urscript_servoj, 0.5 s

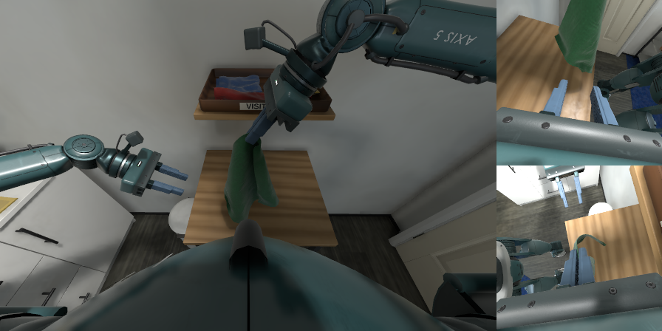R joints 108 38 -87 115 -65 65 -13, 375 -8 389, 1 53 -85, 100 -1 1, 2. L joints 79 77 -97 115 136 -49 -78, 374 185 226, 1 -82 -57, -100 -1 1, 39. Torso joints 430. Base. Head 0 48. Camera 108 0 596, 67 0 -74, 0 -100 0
servoj([1.8865, 0.6657, -1.5222, 2.0047, -1.1316, 1.1393, -0.2196]) # right
rq_move(250) # right
servoj([1.3727, 1.3399, -1.6863, 2.0110, 2.3759, -0.8503, -1.3619]) # left
rq_move(165) # left
set_torso([0.430])
set_base([0.000, 0.000, 0.0000])
set_head([0.0011, 0.8375])

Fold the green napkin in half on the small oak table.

servoj([1.9291, 0.6378, -1.4987, 1.9564, -1.0689, 1.1601, -0.2219]) # right
rq_move(248) # right
servoj([1.3740, 1.3404, -1.6857, 2.0118, 2.3758, -0.8512, -1.3603]) # left
set_base([0.000, 0.000, -0.0001])
set_head([0.0034, 0.8361])
